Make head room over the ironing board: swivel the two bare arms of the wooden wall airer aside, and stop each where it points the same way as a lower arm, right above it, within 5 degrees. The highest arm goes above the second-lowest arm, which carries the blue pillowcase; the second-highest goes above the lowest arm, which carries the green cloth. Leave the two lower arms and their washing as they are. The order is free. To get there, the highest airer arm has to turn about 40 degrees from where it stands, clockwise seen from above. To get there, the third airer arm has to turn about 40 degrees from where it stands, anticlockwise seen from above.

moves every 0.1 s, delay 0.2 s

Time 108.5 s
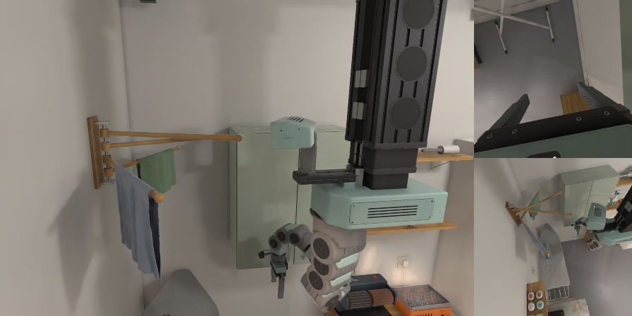C512 R549733563500600500486500599110e589666528

hold
B499499503
B495497511
B490495523
B486492534
B482490544
B478487554
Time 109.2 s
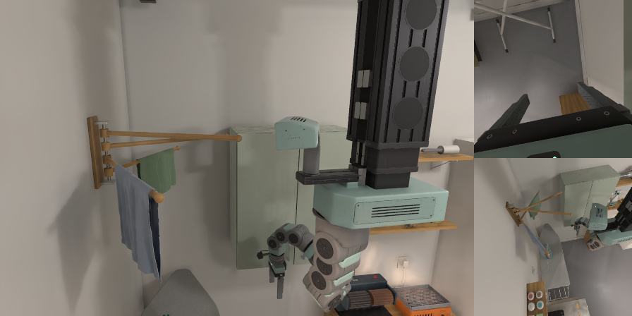C512 R545733562500600500480500598110e588666529

B475485561
B473484567
B471483572
B469481575
B469481576
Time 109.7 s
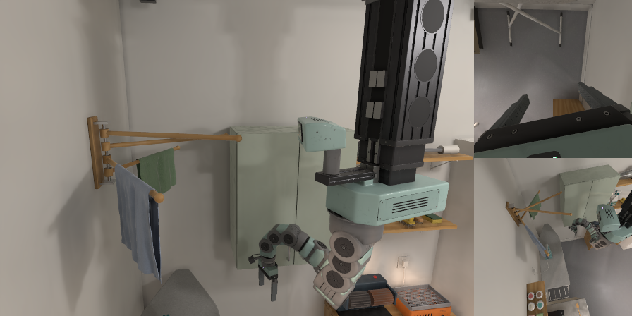C512 R534733556500600500457500590110e583666534

B470481576
B471482574
B472483569
B474485563
B477486556
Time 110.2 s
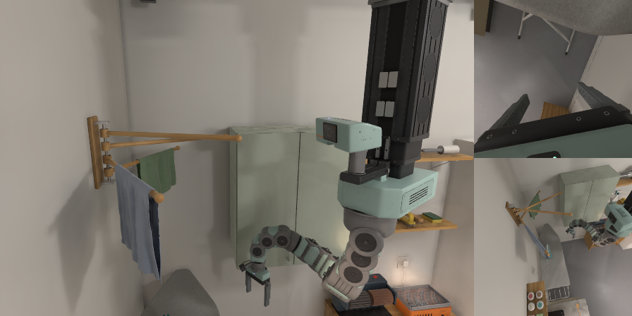C512 R522733546500600500433500574110e575666539

B480488548
B484491539
B488494529
B493496517
hold
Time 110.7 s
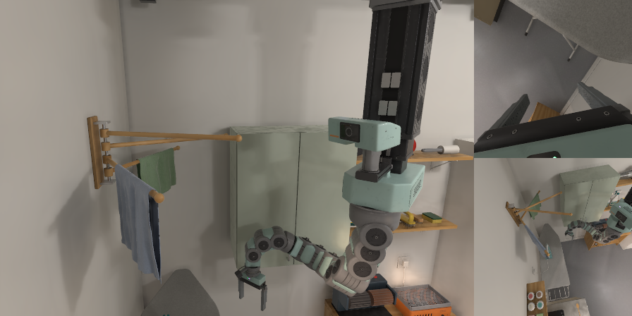C512 R517733539500600500421500562110e570666541

hold
hold
hold
hold
R500497500
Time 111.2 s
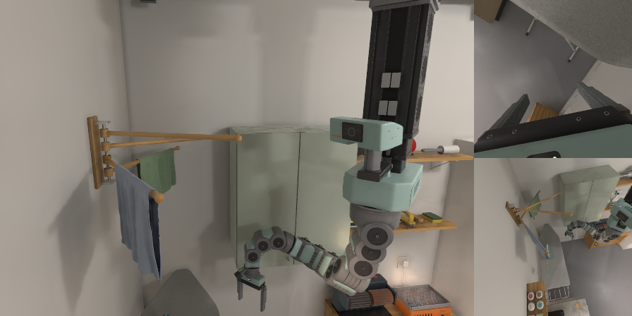C512 R516733538500600500421500561110e570666541

R500491500e500491500
R500483500e500483499
R499476500e500476500
R500473500e500474501
R500473500e500474501
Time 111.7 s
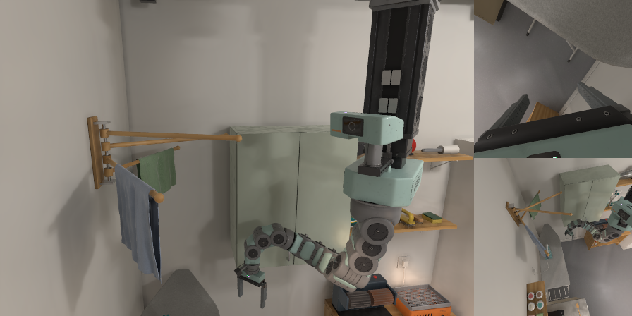C512 R516726538500600500421500561110e570660541

R500475500e500476500
R500479500e500478500
R500485500e501482498
R500493500
hold
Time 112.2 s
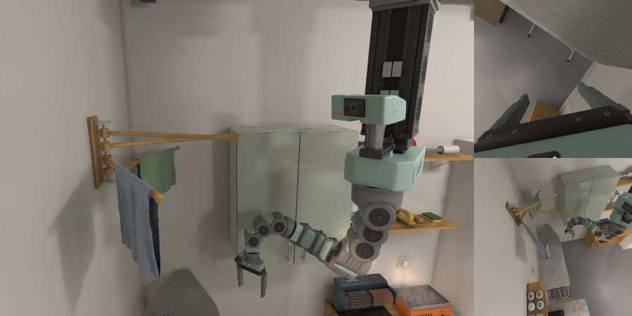C512 R516714538500600500421500561110e570648541

hold
hold
hold
R494492498497498506497e508502506
R487483495494497513494e517505510
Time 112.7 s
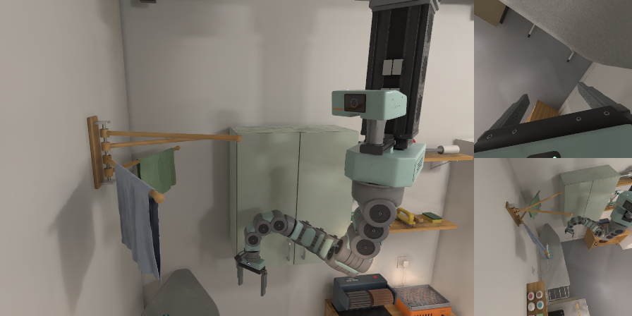C512 R516714538499600499420500560110e570647541

R483474494493495518500e523503513
R480468491492494521500
R479462489491493523500
R479456487490492525494
R478450486490492525500e527499511
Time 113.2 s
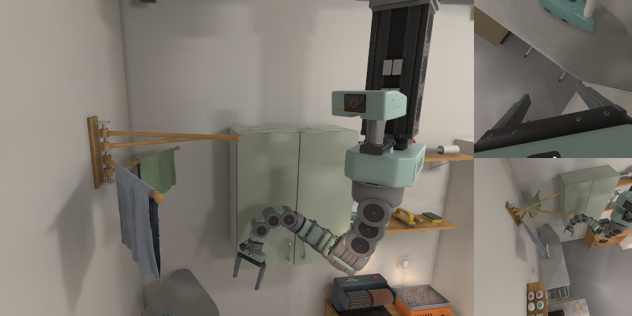C512 R507700535469594488418481554104e581647547

R478445485491491524496e521495510
R479440484492491523500e514495509
R482437483493491521497
R483436483495490519500
R485437483497490517497
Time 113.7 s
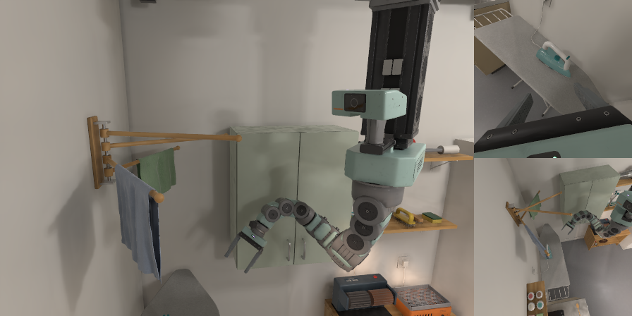C512 R496670527438572469424454546091e589644553

R487437483499491514500
R488436482500492513497e483476509
R490437482501493512500
R492438482502493512497
R493438481503494512500
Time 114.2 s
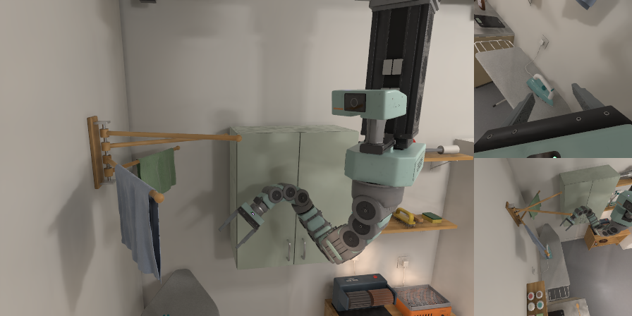C512 R490636519427555459432436535085e581634558

R493437481504495511497
R495438481505495511500e484461503
R496437481505496512497
R497437481505497512500
R497437480505498512496
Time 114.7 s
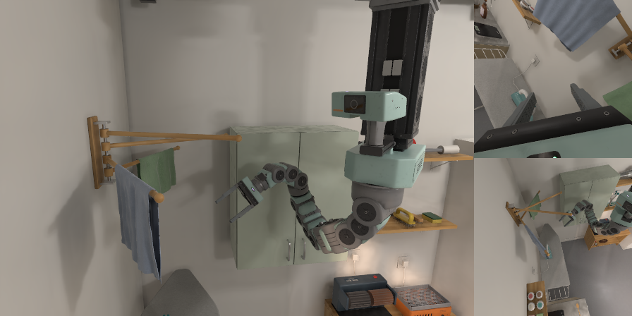C512 R487603509421544457443421523076e572615560

R499438480505499513500
R500438480505499514497e494459493
R501438479506499514500
R502437478506500515497
R503438478506502516500
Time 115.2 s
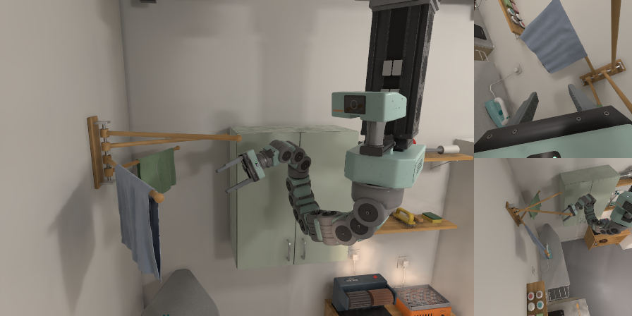C512 R486570499414530459462408513069e566592557

R503438478506503517497
R504442478505503517500
R505446479504503516497
R504455482504503514500
R503465486503502512500e501486486
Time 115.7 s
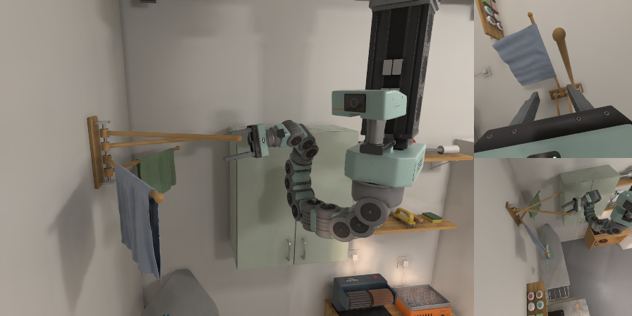C512 R488539488407509465489401503060e564574548

R502480492501501507500
hold
hold
hold
R489501494500496500484
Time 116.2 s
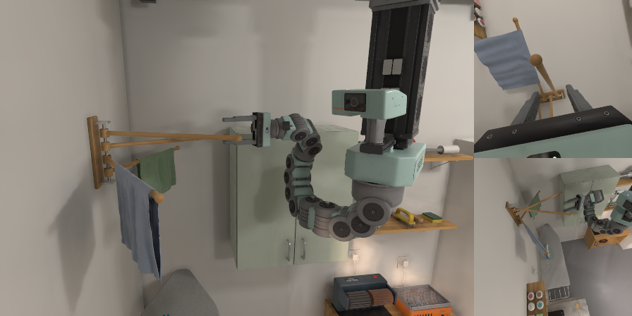C512 R489529484405500467500400500060e564570544

R478502488500491500500
R475503483500487501500
R477504480500485501500
R475504478500487501500
R472505477500490501484
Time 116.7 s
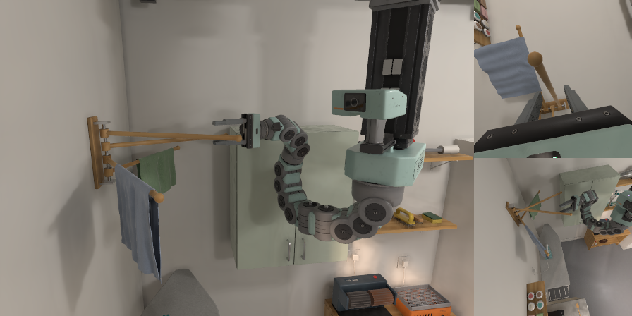C512 R479530477413500451500400500044e548578541

R475503479
R480501485500499500500
R489500491
hold
hold
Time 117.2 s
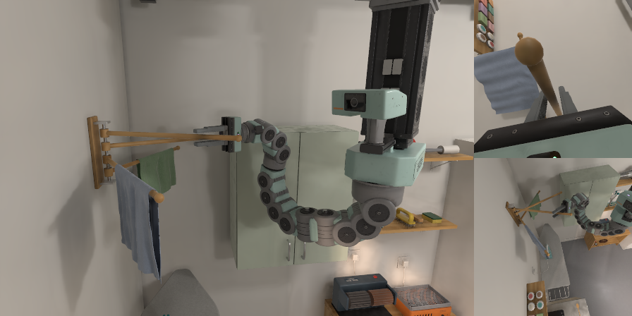C512 R467532469418500443500400500028e533583531

R501499500500500500483
hold
hold
hold
hold
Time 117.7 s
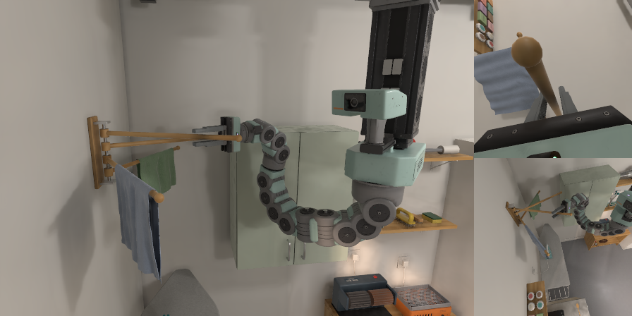C512 R467532469418500443500400500021e533583531

hold
R500499498500501501500
R497499490500504501494
R493499481500507500500
R488500472500510500500
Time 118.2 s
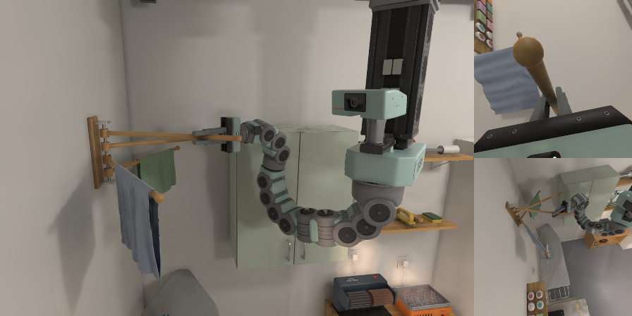C512 R466532466415500447500400500016e533583529

R484500466500512500500
R481499464500513500500
R479499464500513500500
R478499467500513501500e484507420
R477498469500512501500e486510416
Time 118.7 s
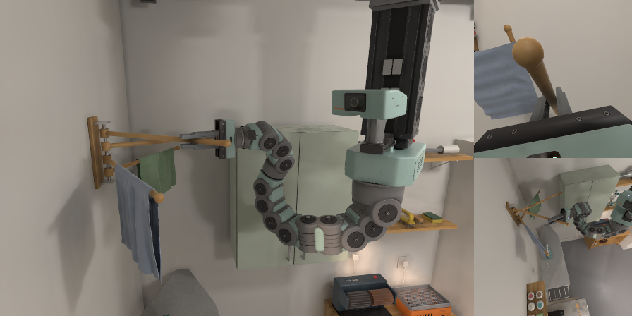C512 R458532450406500467500400500016e527581498

R477498471499512501500e493510413
R475498472499513501500e501509409
R473498473500513500500e507505408
R473498475500513500500e511500414
R474499478500513500500
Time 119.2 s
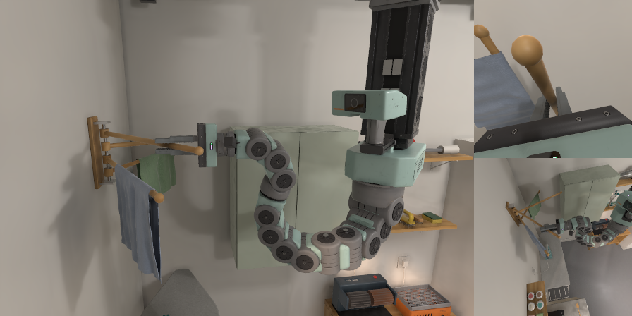C512 R444532434400500490500400500016e523586450

R478499481500511500500
R483499485500508500500
R489499489501505500500
R496499494
hold
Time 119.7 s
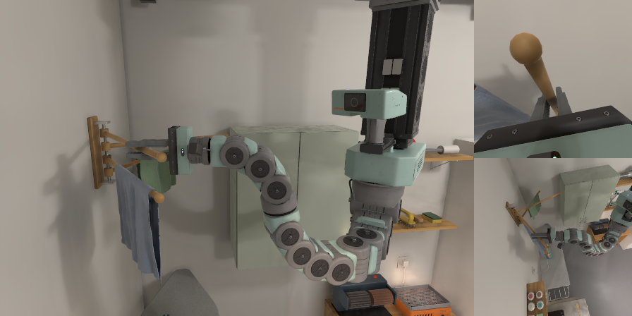C512 R431532426400500509500400500016e529582421

hold
hold
R501499497500500500518
hold
hold
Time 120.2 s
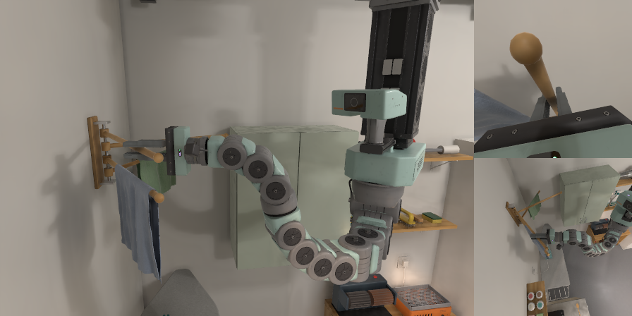C512 R432532426400500509500400500016e529582421

hold
hold
hold
R505501501500500500522
R518501503
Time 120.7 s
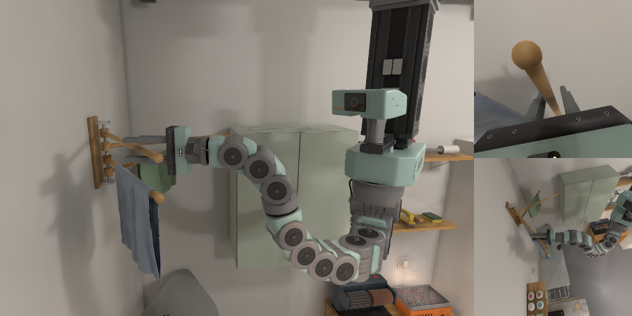C512 R432532425400500509500400500038e530582420

R529502511500502500500
R535503524500504500500
R533506536501508499500
R528507546500512499500
R523507551500516499500
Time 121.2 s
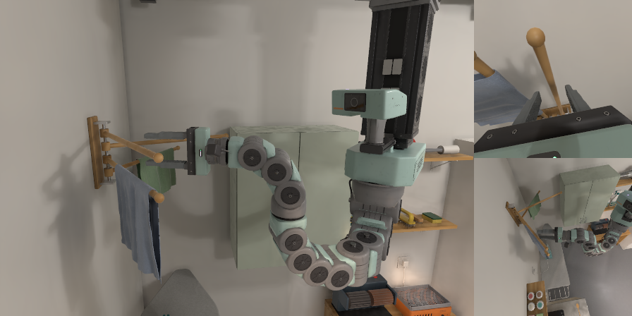C512 R447533434401499514501400500056e532588426

R518508554500518499500
R516506555500519500500
R514506555500520500500e499505501
R512507554500520499500e496504497
R510507554500520499500e496503501
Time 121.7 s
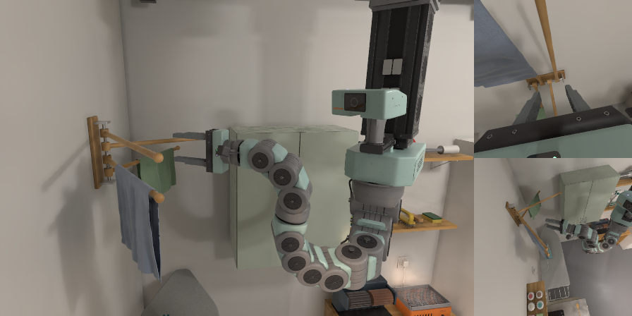C512 R457537461410499544501400499056e532592432

R508506554500520500500e493503505
R507506555500520500500e488504506
R506507556500520500500
R504507556500519500500
R502507555500518500500
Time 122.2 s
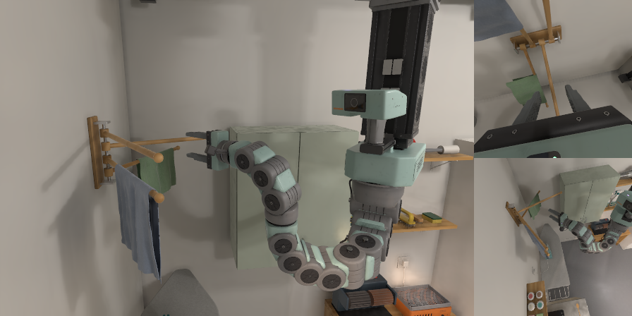C512 R462540490431500572500400499056e528594436

R500506555500516500500e482501518
R497506550500512500500e480501522
R494503542500507500500e486500524
R493502528
R495501513
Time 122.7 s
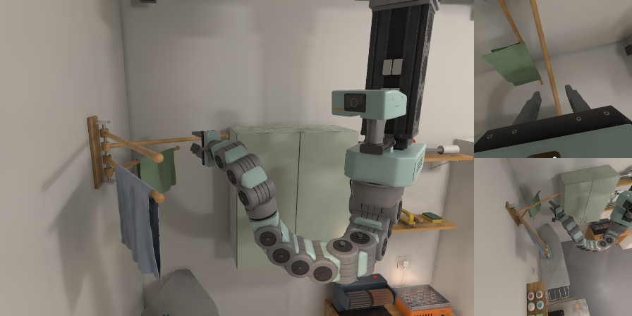C512 R461543517451500587500400500056e520593446

R498501503500500500500
hold
hold
R492500513500500500488
R483501526
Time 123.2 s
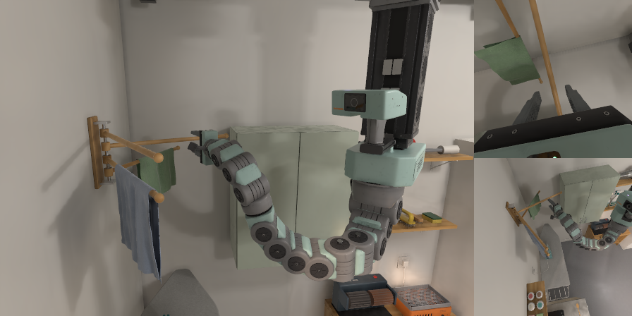C512 R460543520451500587500400500056e519593448

R479501534500499500500
R478499534500498500476
R481500531
R486500522
R494500513
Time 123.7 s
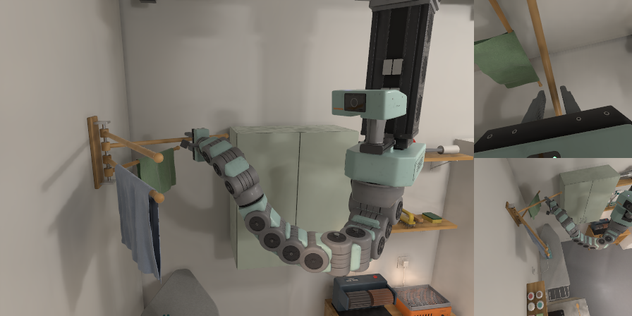C512 R450544536451500587499400500028e515588458

R498499505
hold
R500500499500500500483
R500500500
hold
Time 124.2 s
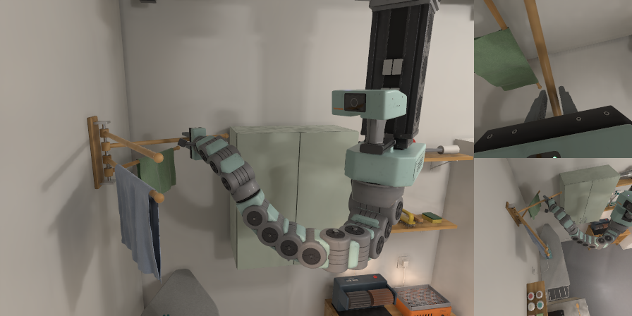C512 R449544539451500587499400500028e515588460

hold
hold
hold
R499502501500499500500
R495501507500496500494
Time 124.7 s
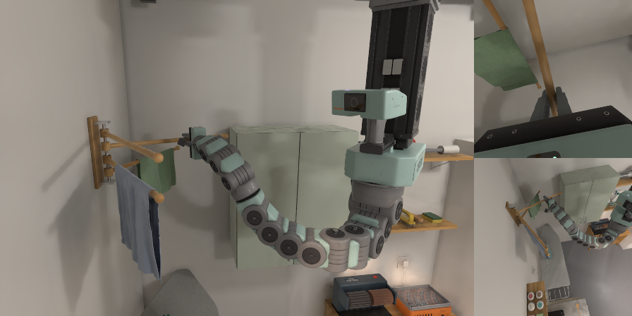C512 R448543540451500587500400500016e515587460

R489501514500493500500e497508529
R482502520500490500500e493511543
R476502526500488500500e496507548
R471502528500485500500e499502551
R467502528500484500500e499501552
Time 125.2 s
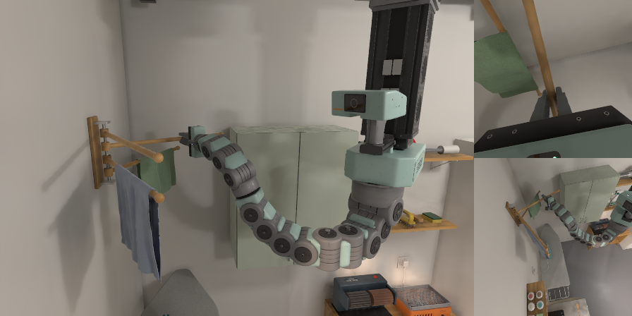C512 R440543549436500577500400500016e514590475

R464502527500483500500
R462502526500483500500
R461502522500483499500
R462502519500484499500
R467502515500486499500
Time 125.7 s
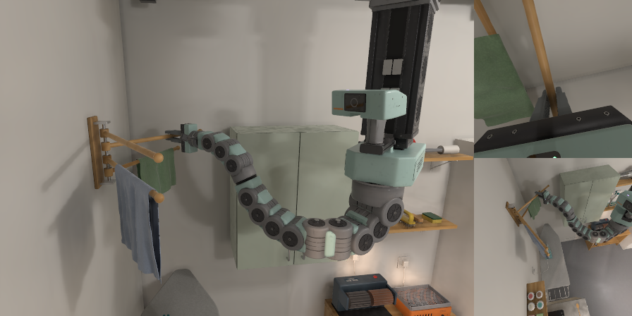C512 R420543563415500553500400500016e513585499

R472502512500488500500
R477502509500490500500
R484502506500493499500e496495526
R492502504500496499500
hold
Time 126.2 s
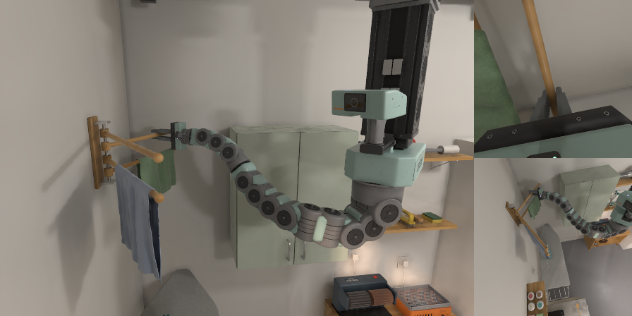C512 R407543567407500536500400500016e511579514

hold
hold
R501502502500500500518
hold
hold
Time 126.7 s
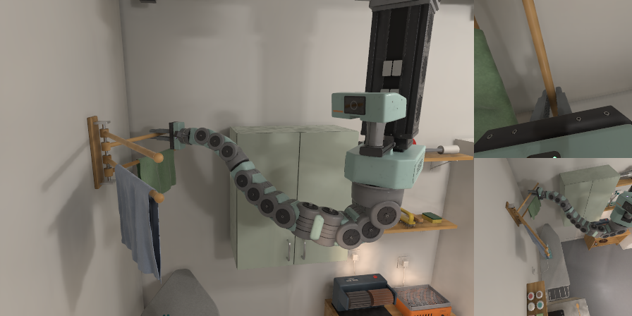C512 R407543567407500536500400500016e511579515

hold
hold
hold
R502499499500500500536
R512499496
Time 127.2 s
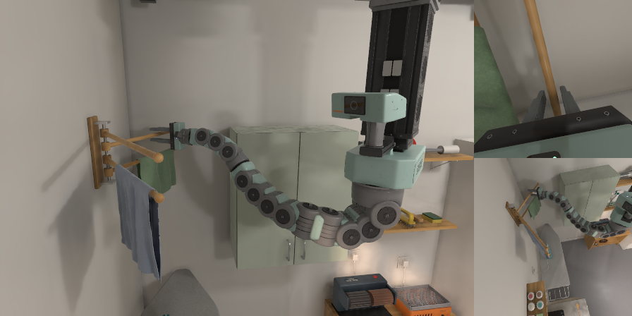C512 R407544568407500536500400500034e511579516

R524500492
R535502487
R542501484
R546500483
R544501483
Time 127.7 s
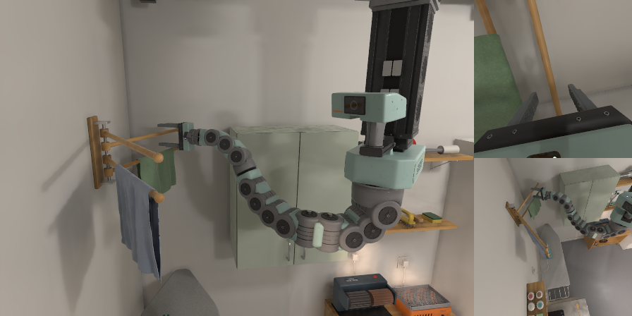C512 R425544562407500537500400500070e518589517

R537501485e528512521
R529500489e521506521
R516502494
R506501498
hold
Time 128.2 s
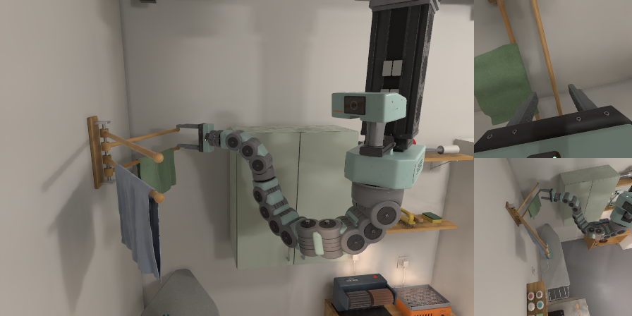C512 R440544555407499537501400499070e530595525

hold
R500500500
hold
hold
hold
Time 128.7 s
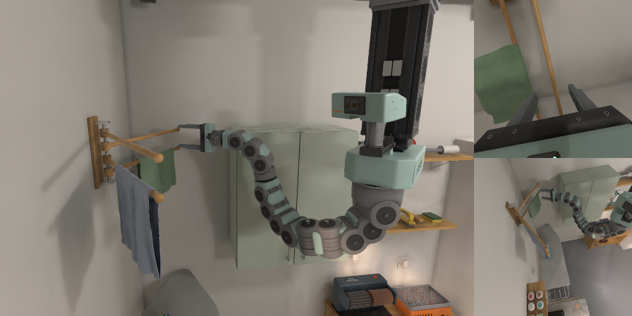C512 R440544556407500536500400500070e531595526

hold
hold
hold
hold
hold
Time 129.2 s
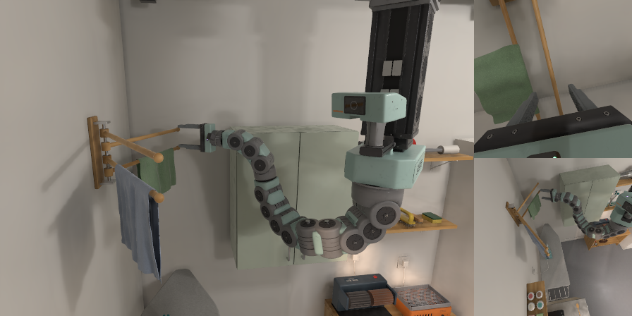C512 R440544556407500536500400500070e531595526

hold
hold
hold
hold
hold
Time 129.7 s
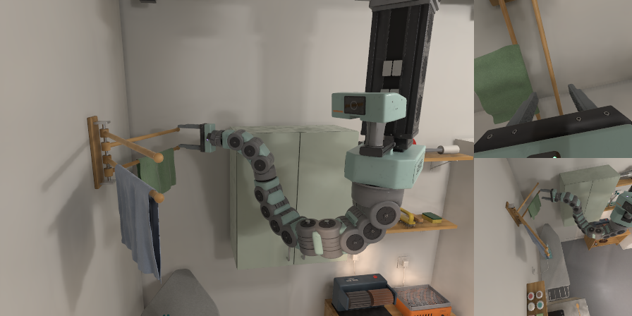C512 R440544556407500536500400500070e531595526

hold
hold
hold
hold
hold
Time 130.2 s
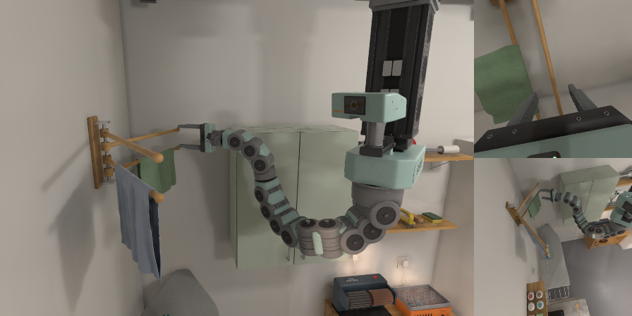C512 R440544556407500536500400500070e531595526

done
